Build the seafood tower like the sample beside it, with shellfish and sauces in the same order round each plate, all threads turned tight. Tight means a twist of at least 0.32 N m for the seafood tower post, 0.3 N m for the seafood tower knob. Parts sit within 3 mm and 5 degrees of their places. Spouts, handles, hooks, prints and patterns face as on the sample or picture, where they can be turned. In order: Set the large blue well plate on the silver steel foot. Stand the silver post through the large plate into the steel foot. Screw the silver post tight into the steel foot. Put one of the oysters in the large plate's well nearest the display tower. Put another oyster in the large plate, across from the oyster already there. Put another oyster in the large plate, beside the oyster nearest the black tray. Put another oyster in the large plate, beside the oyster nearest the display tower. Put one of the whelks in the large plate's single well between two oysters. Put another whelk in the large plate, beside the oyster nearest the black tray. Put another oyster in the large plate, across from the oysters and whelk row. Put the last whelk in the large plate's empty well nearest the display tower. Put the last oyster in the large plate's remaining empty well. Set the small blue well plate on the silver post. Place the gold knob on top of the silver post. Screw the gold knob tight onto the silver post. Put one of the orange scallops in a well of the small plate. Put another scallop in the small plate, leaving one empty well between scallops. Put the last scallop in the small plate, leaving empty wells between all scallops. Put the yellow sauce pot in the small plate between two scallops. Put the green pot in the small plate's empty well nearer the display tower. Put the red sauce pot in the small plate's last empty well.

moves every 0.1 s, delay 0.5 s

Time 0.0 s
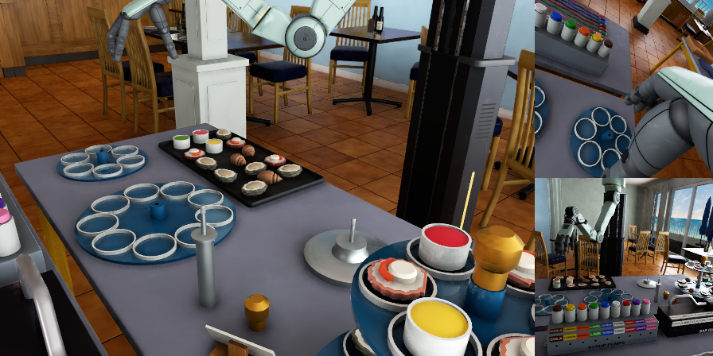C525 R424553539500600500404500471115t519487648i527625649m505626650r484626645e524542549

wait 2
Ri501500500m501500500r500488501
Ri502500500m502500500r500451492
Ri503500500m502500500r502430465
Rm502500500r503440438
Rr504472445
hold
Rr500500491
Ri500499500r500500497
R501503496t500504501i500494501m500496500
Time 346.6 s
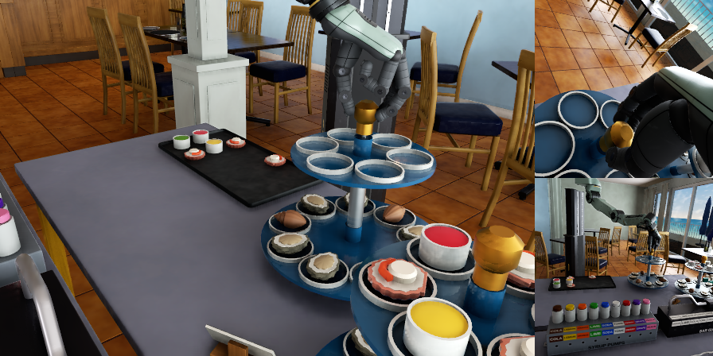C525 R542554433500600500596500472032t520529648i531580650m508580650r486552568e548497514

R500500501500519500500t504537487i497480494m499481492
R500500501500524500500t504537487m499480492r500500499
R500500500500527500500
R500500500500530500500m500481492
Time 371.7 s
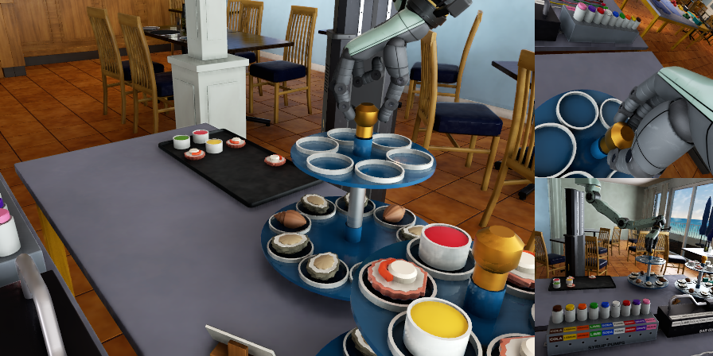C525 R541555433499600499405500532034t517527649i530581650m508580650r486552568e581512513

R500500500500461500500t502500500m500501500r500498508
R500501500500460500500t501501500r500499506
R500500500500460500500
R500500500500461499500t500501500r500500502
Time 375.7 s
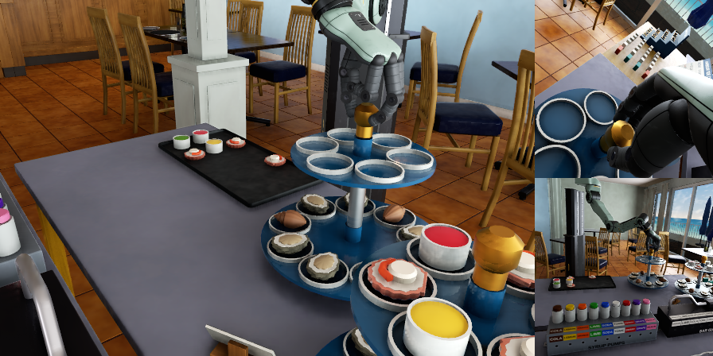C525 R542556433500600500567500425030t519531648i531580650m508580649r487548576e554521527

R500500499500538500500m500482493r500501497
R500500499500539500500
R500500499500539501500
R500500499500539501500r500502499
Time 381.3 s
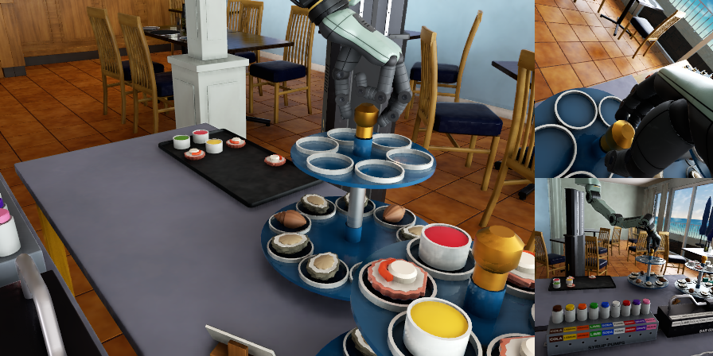C525 R542556433500600500592500462043t519525649i531587650m508587650r487548579e549502516

R500501500500505500500m500495500
R500500500500507500500t500504500i500495500m500495500
R500500501500513500500t500499500i500495500m500495500
R500500500500518500500i500501500m500498500
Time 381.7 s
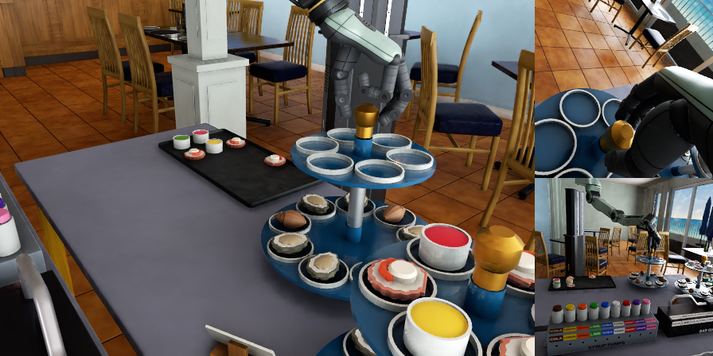C525 R542556433500600500596500472043t519525649i531587650m508587650r487548579e548497514

R500500500500523500500t502514497i499494498m500494497r500500499
R499500500500526500500t503530492i498488496m499488495r500500496
R499500501500528500500t505540486i498482495m499483493
R500500500500532500500i498482495m499483493r500500496
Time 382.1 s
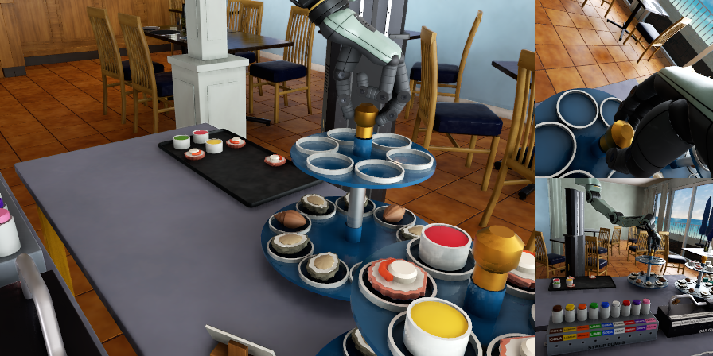C525 R542556433500600500594500465035t519528649i531582650m508582650r487548579e549502516

R501500500500536500500i497480494m500482492r500500497
R501500499500538500500m500482493r500500497
R501500499500538501500r500501497
R501500499500539501500
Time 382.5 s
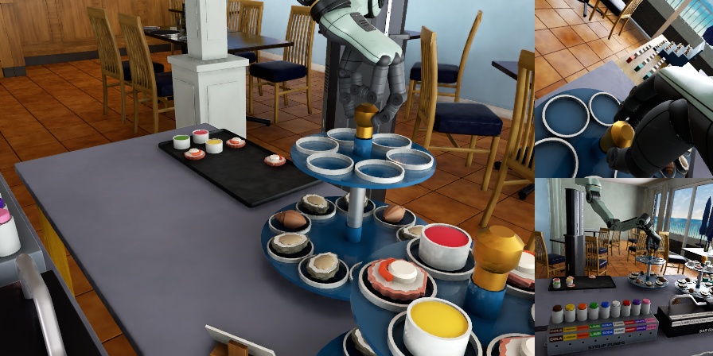C525 R542556433500600500580500440032t519529648i531581650m508580650r487548579e552517524

R501500499500539500500r500501497
R500500499500538500500
R500500499500538501500r500501497
R500500499500539501500
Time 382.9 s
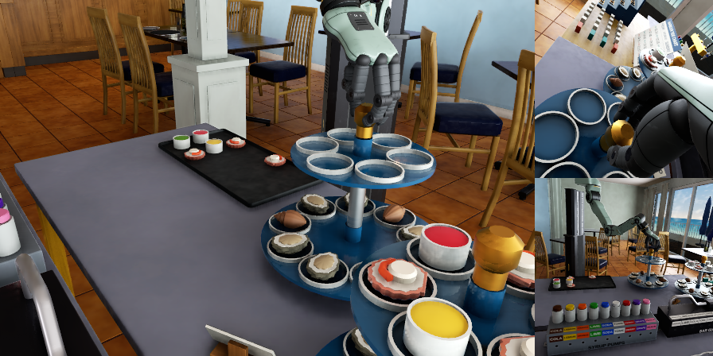C525 R541556433500600500533500406030t519531648i531581650m508580649r487549573e559530533

R500500498500539501500
R500500498501539501500r500501499
R500500498501539501500
R499500498501539500500
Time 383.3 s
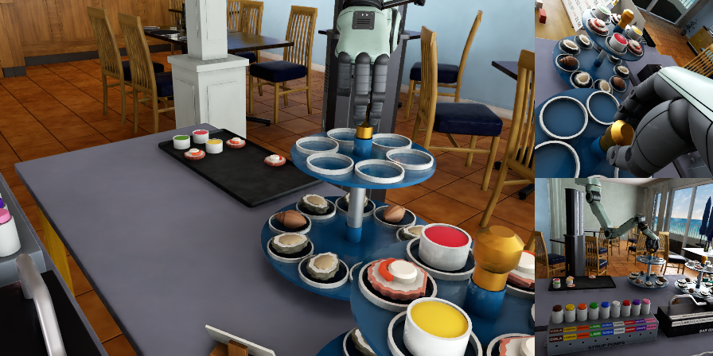C525 R541556433501600500474500403030t519531648i531581650m508580649r487550570e568537537

R499500498501539500500
R499500499501538501500
R499500499501535501500
R499500499501533500500
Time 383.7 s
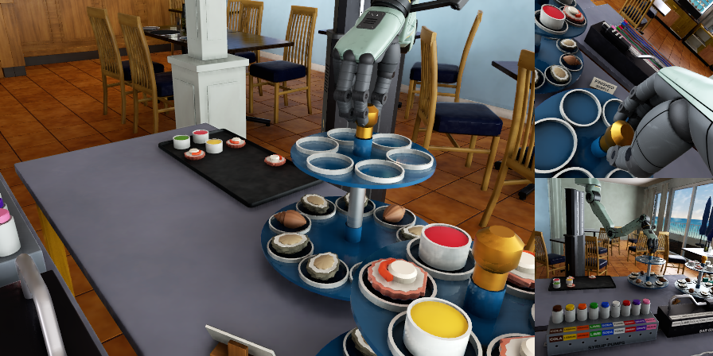C525 R542556433500600499424500435030t519531648i531580650m508580649r486551568e576536533

R499500499501528500500
R499500499501523500500
R499500499501514500500
R499500499501505500500
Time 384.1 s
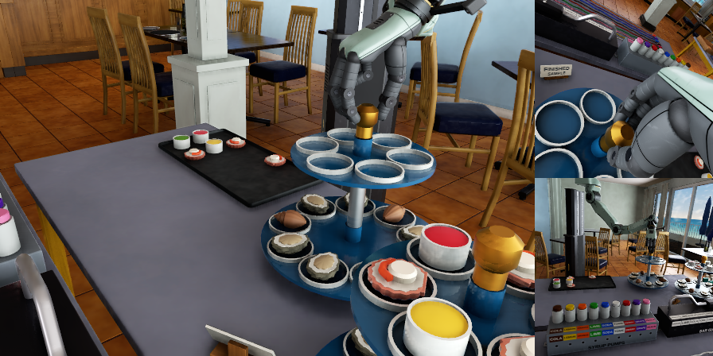C525 R542556433500600499401500489030t519530648i531580650m508579649r486551568e581526523

hold
hold
R499500500500500500500t507538486
hold
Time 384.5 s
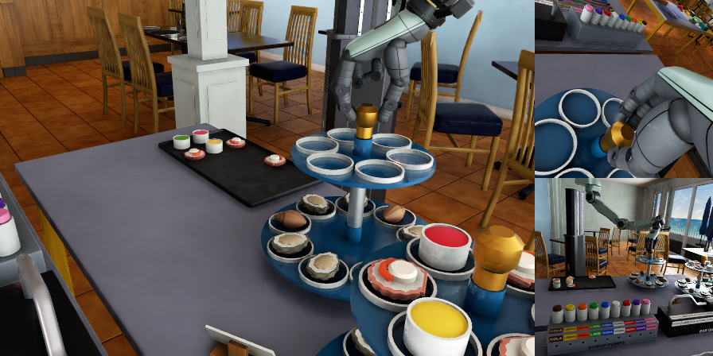C525 R542556433500600499405500532030t518531648i531580650m508580649r486551568e581512512

hold
hold
R499500499501499500500t504528491i498487496m499487495
R498500499501497500500t501508498i500496499m500496499
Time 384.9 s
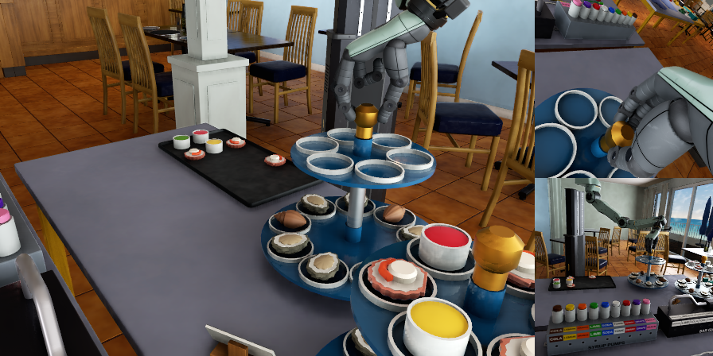C525 R542556433500600499407500536030t518531648i531580650m508580649r486551568e581510511

R498500499501496500500t500499500i500501500m500501500
R499500499501495500500
R499500499501493500500i500501500m500501500
R499500499501490500500t500501500i500501500m500501500
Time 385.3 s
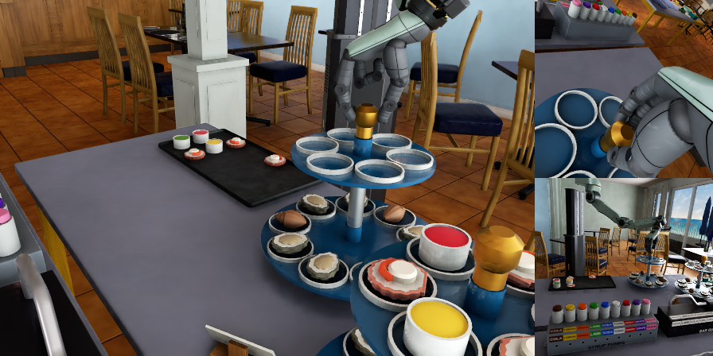C525 R542556433500600499407500537030t519531648i531580650m508579649r486551568e581510512

R500500500501481500500t501499500i500504500m501504500
R500501500500473500500t501496500i500506500m501507500r500499504
R500501501500467500500r500499506
R500500501501462500500t500498500i500502500m500503500r500499506
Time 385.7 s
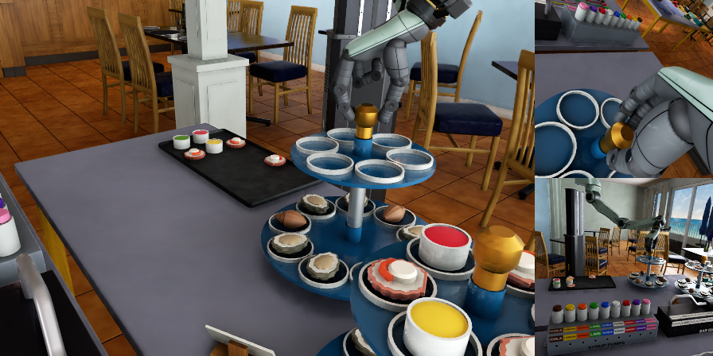C525 R542556433499600499405500531035t518527649i531581650m508581650r486551568e581512512

R500500501500460500500t501500500r500499506
R500500500500461500500t500501500r500499506
R500501500500461500500t500501500r500499505
R500501500500461499500t500501500r500499503
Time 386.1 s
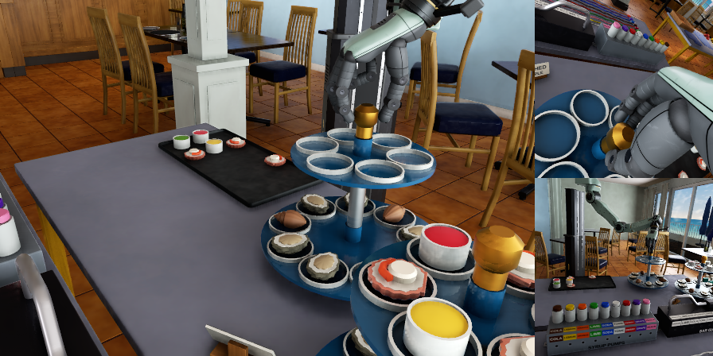C525 R541556433500600500400500499042t519525649i531586650m509586650r487551570e581521519

R500501500500462499500
R500500500500462499500
R500500500500462499500
R500500499500462499500
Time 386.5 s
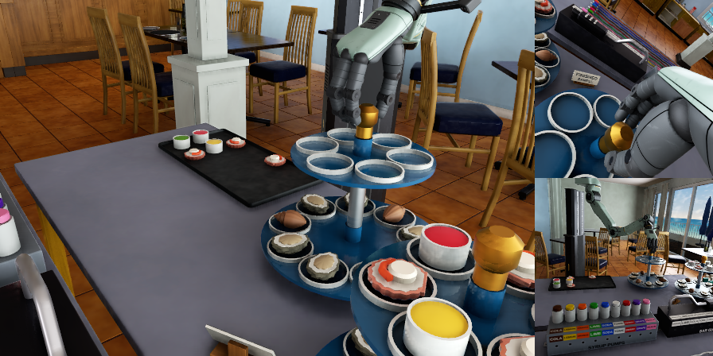C525 R541556433499600500419499442044t519524649i531587650m509588650r487549578e578533530

R500500499500462499500
R500500500500462499500
R500500500500462498500
R500500500501461498500
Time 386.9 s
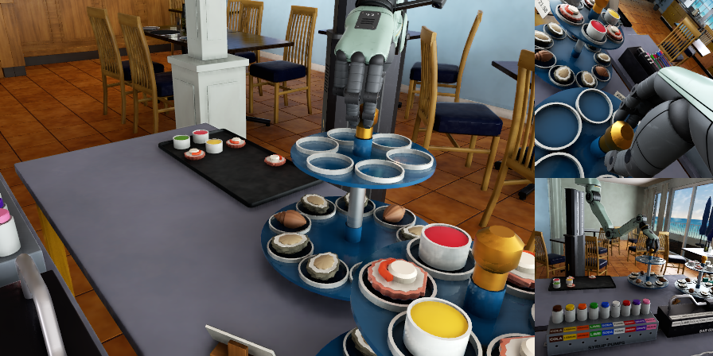C525 R541556433499600500466500406044t519525649i531587650m509588650r487548580e571537536

R500500500501460499500
R500500500501464499500
R501499500501470499500
R501499501500473499500
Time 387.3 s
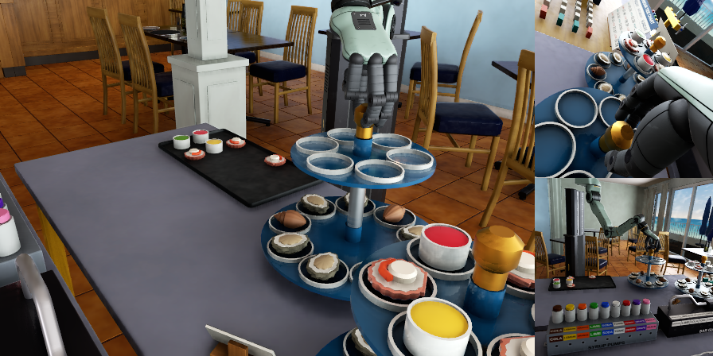C525 R542556433498600499524500403044t519525649i531587650m509588650r487548580e563534535

R500499501500474500500
R500499500500478500500
R500499499500481500500
R500500500501485500500
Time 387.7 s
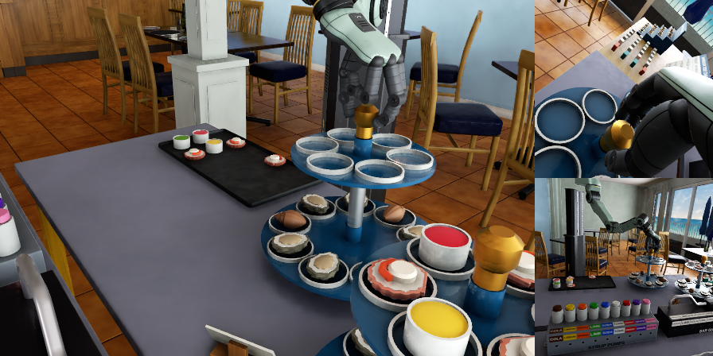C525 R541556433499600500568500427044t519525649i531587650m509588650r487548580e554521526

R500499501501492500500
hold
hold
R500500500
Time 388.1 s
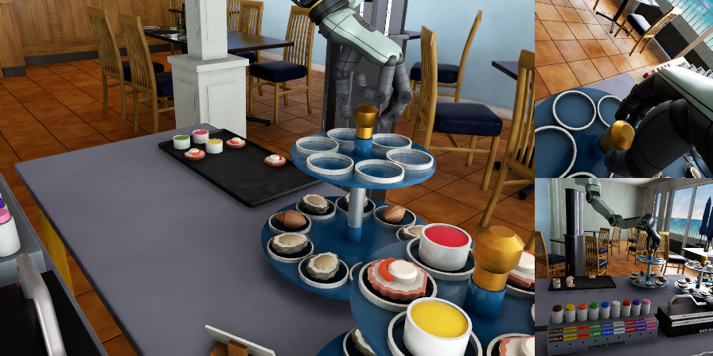C525 R542556433500600499592500462044t519525649i531587650m509588650r487548580e549506518

hold
Rt500503500i500498500m499498500
R501500500500502500500t500505500i500496500m499495500
R501500500500504500500t500505500i500496500m500495500
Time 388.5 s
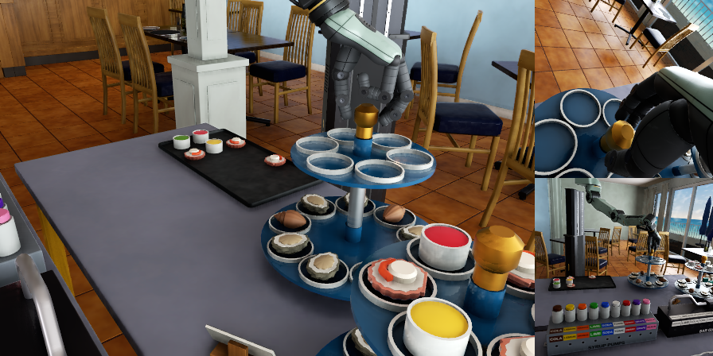C525 R542556433500600500596500472044t519525649i531587650m509588650r487548580e548497514

R500500500500505500500t500505500i500496500m500495500
R500499500499508500500t500499500i500496500m500495500
R500500500499513500500i500501500m500495500
R500500500500519500500t501511497i499496499m500496498r500500499
R500500500500524500500t503528493i498490498m500491496r500500497
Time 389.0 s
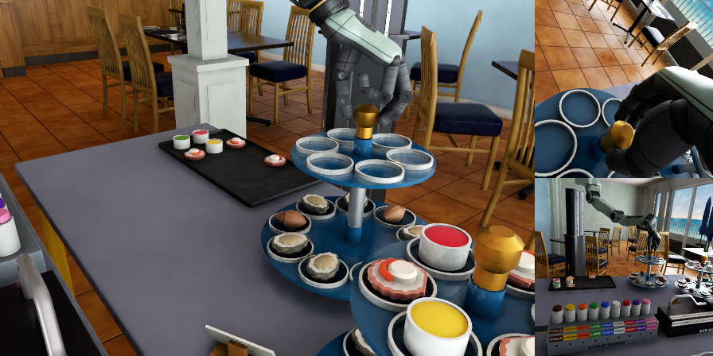C525 R542556433500600500595500470037t519528649i531584650m508584650r487548580e548498514

R500501500500527500500t504538487i498484495m499486493r500500496
R500500500500530500500t504530491i499487496m499488495
R501500500500534500500t504532489i498485495m499486494r500500497
R501500499500536500500t504535488i498483495m499484494r500500497
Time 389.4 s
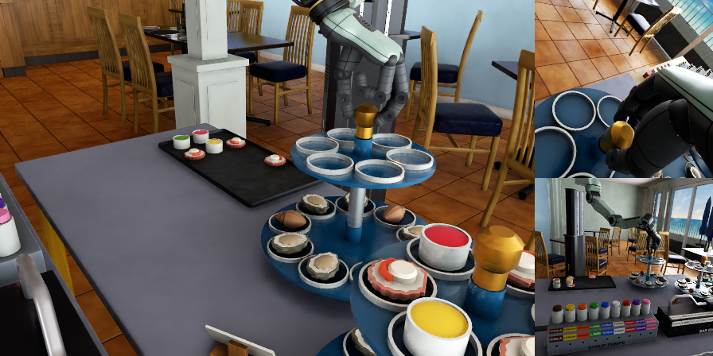C525 R542556433500600500589500455035t519527649i531582650m508581650r487548580e550506518

R501500499499536500500t505537486i497482495m499483493r500500497
R501500499499537500500r500501497
R501500499500537500500r500501497
R501500498500536501500r500501497
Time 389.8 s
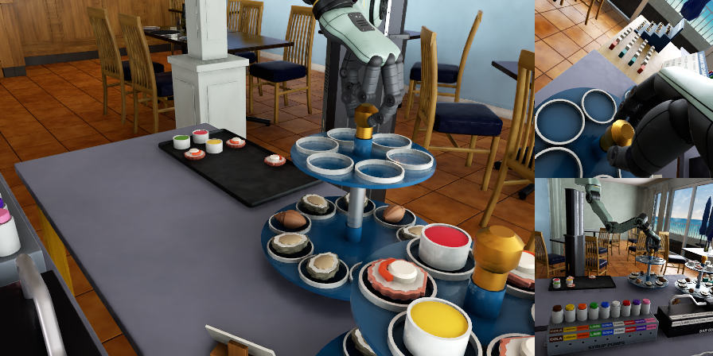C525 R541556433500600500561500421031t519531648i531582649m508580649r487548576e554521527

R500500498500536501500
R500500498500536500500t504537486r500501498
R500500498500537501500
R500500498500537501500
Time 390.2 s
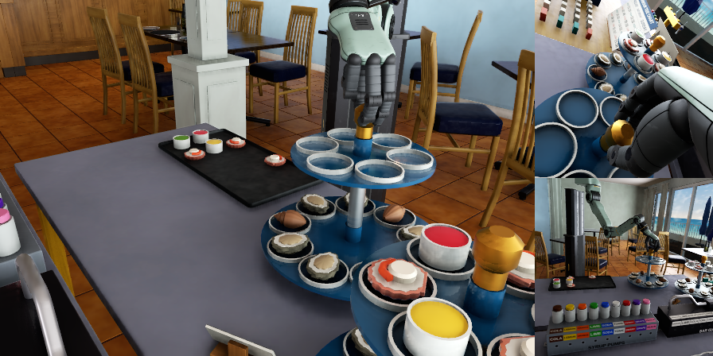C525 R542556433500600500509500400030t519532648i530582650m507580649r487549572e562533535

R499500498501537501500r500501499
R499500498501536501500
R499500498501536501500
R499500498501537500500
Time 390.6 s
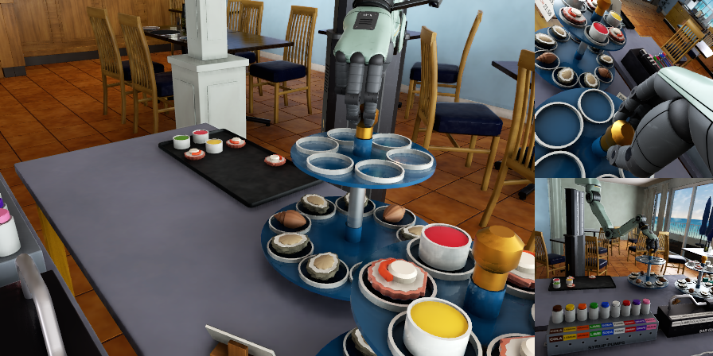C525 R542556434501600500454500411030t519531648i530582650m507580649r487550569e571537537

R499500498501537500500
R498500498501536501500
R498500499501534501500
R498500499501531500500
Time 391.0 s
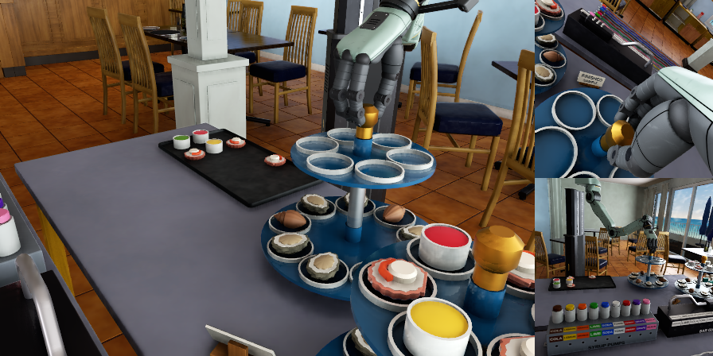C525 R542556433500600499414500449030t519532648i530582650m507580649r487551568e578535532

R498500499501526500500
R498500500501518500500
R498500500501508500500
hold
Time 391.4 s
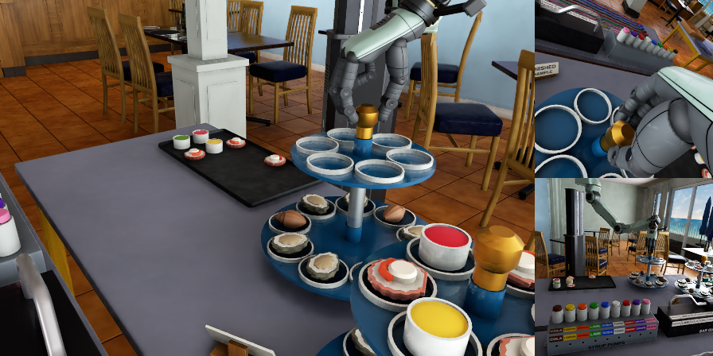C525 R542556433500600499400500503030t518531648i530581650m507580649r487551568e581524521

hold
R499500500500500500500
hold
hold
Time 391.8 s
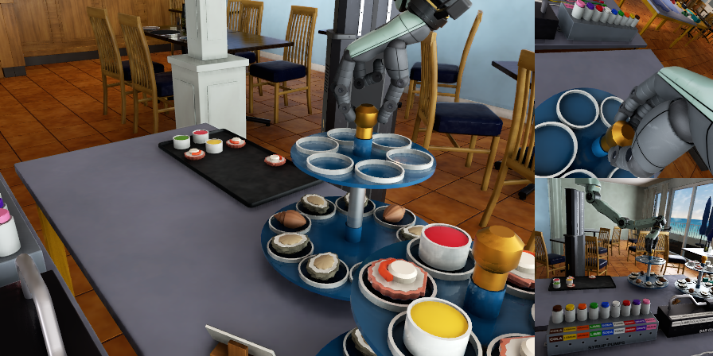C525 R542556433500600499406500534030t518531648i530581650m507580649r487551568e581511512

hold
R498500500501499500500t503525493i499488497m500489496
R498500500501498500500t501506499i500497499m500497499
R498500500501496500500t500499500i500501500m500501500
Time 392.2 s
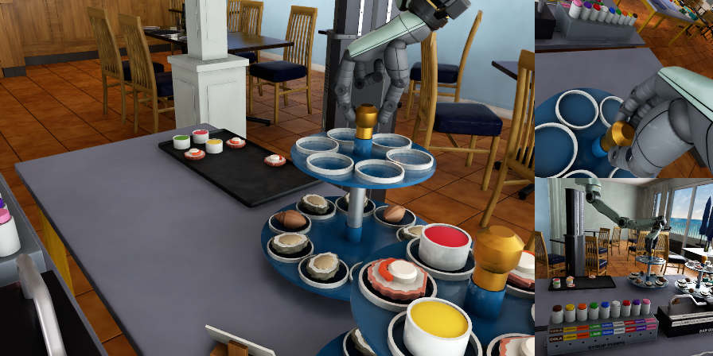C525 R542556433499600498407500536030t518531648i530581650m507580649r487551568e581510512

R498500500501495499500
R498500500501493500500i500501500m500501500
R499500500501490500500t500501500i500501500m500501500
R500500500501482500500t500499499i500504500m500504500
R500501500501473500500t501496499i500506500m501507500r500498504
R500501501500466500500i500504500r500497507
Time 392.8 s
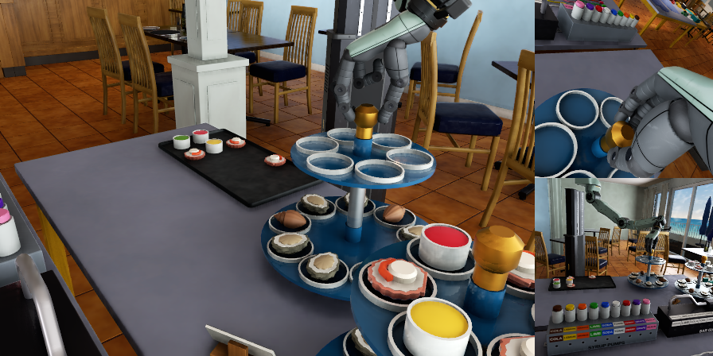C525 R542556433499600499406500534033t518529649i530582650m507581649r487551568e581512512

R500500502500462500500t501497500m501502500r500497508
R500500501500461500500t501500500r500499507
R500500500500461500500t501501501r500500505
R500501499500461500500i501499500
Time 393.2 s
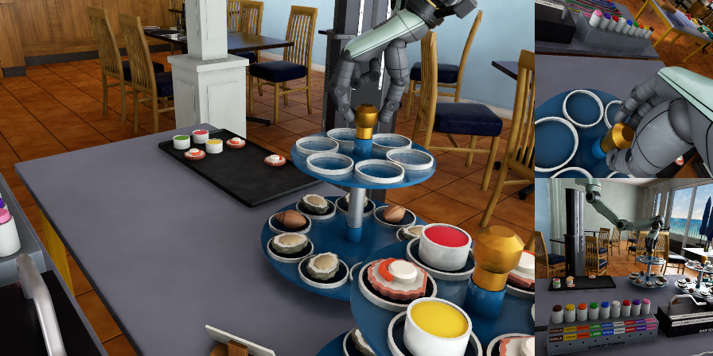C525 R541556433500600500401500517037t518527649i530584650m507583649r487551568e581517516

R500501500500461500500
R500500500500461499500r500500501
R500500500500462499500
R500500500499462499500
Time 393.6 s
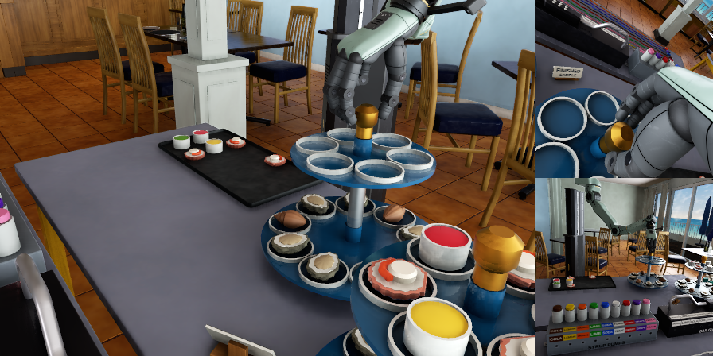C525 R541556433500600500408500462045t519523648i530588650m508588649r487548576e579531528

R500500500500462499500
R500500500500462499500
R500500499500462499500
R500501500501462499500
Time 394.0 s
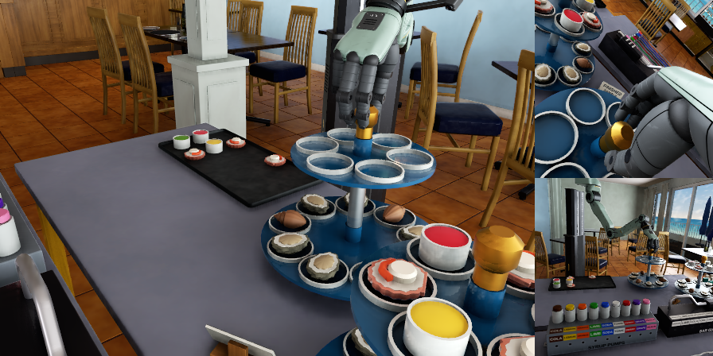C525 R542556433499600501446500416043t520525649i531587650m508587649r487548579e573537535

R500500500501462498500
R500500500501462498500
R500499500500465499500
R500499500500470499500
